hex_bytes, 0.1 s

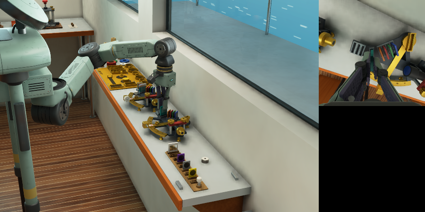R 23 693 1678, -1 100 0, 66 1 -75, 5. Base. Camera 776, 0 38 92, 100 -1 0

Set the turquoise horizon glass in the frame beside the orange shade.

802801818800800800FFF800800800
